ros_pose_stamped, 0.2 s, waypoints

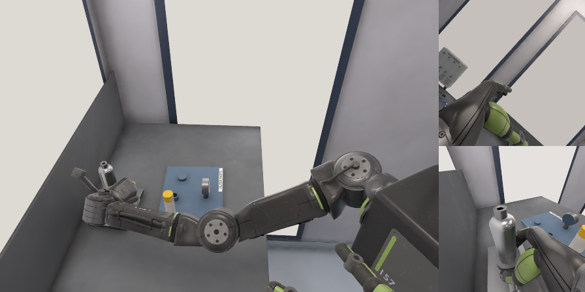R 516 -649 72, 23 -59 -77, -92 -39 2, 51, tips 15 12 124, 24 79 126, 6 78 126, -10 42 56, -22 42 51. L 353 -22 503, 17 -98 -2, -96 -16 -23, 96, tips 15 12 123, 21 -106 124, 4 -106 125, -13 -107 122, -28 -104 102. Base. Camera 527 105 851, -33 -68 -65, -90 44 0
right_pose: {position: {x: 0.5161, y: -0.6492, z: 0.0722}, orientation: {x: 0.786, y: -0.519, z: 0.274, w: 0.194}}
right_gripper: {position: 0.0514}
right_thumb: {thumb_x: 0.0149, thumb_y: 0.0120, thumb_z: 0.1244}
right_index: {index_x: 0.0240, index_y: 0.0789, index_z: 0.1256}
right_middle: {middle_x: 0.0062, middle_y: 0.0779, middle_z: 0.1256}
right_ring: {ring_x: -0.0100, ring_y: 0.0420, ring_z: 0.0559}
right_little: {little_x: -0.0219, little_y: 0.0420, little_z: 0.0507}
left_pose: {position: {x: 0.3529, y: -0.0224, z: 0.5034}, orientation: {x: 0.490, y: -0.521, z: 0.584, w: 0.383}}
left_gripper: {position: 0.0960}
left_thumb: {thumb_x: 0.0150, thumb_y: 0.0120, thumb_z: 0.1231}
left_index: {index_x: 0.0211, index_y: -0.1057, index_z: 0.1242}
left_middle: {middle_x: 0.0040, middle_y: -0.1062, middle_z: 0.1253}
left_ring: {ring_x: -0.0126, ring_y: -0.1069, ring_z: 0.1215}
left_little: {little_x: -0.0282, little_y: -0.1044, little_z: 0.1022}
base: {forward: 0.0000, left: 0.0000, turn_left: 0.000}

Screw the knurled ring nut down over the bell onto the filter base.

right_pose: {position: {x: 0.5167, y: -0.6494, z: 0.0733}, orientation: {x: 0.790, y: -0.512, z: 0.277, w: 0.191}}
right_gripper: {position: 0.0367}
right_thumb: {thumb_x: 0.0154, thumb_y: 0.0200, thumb_z: 0.1239}
right_index: {index_x: 0.0235, index_y: 0.0745, index_z: 0.1251}
right_middle: {middle_x: 0.0062, middle_y: 0.0739, middle_z: 0.1246}
right_ring: {ring_x: -0.0100, ring_y: 0.0426, ring_z: 0.0559}
right_little: {little_x: -0.0214, little_y: 0.0416, little_z: 0.0509}
left_pose: {position: {x: 0.3533, y: -0.0225, z: 0.5033}, orientation: {x: 0.490, y: -0.521, z: 0.585, w: 0.382}}
